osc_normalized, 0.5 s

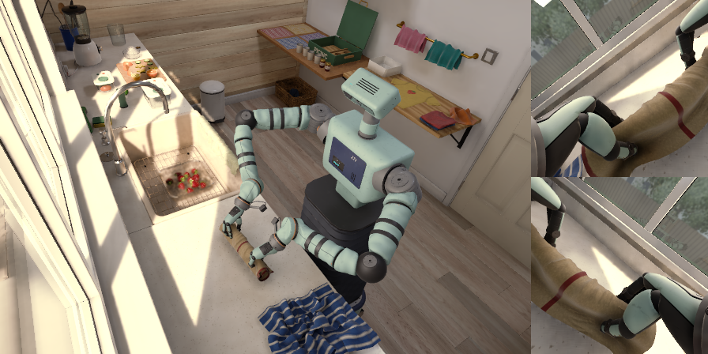R 536 -72 977, 15 21 -97, 98 10 17, 18, tips 13 13 105, 19 43 106, 4 43 106. L 522 79 977, 19 -18 -97, -98 -10 -17, 17, tips 12 -14 105, 17 -44 106, 3 -44 106. Base. Camera 914 702 2063, -41 -62 -67, -86 51 6

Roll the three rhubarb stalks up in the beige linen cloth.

[0.011, -0.001, 0.003, 0.000, 0.000, 0.000, 0.92, 0.000, 0.000, 0.000, 0.000, 0.000, 0.000, 0.000, 0.000, 0.000, 0.010, 0.001, 0.003, 0.000, 0.000, 0.000, 0.94, 0.000, 0.000, 0.000, 0.000, 0.000, 0.000, 0.000, 0.000, 0.000, 0.000, 0.000, 0.000]
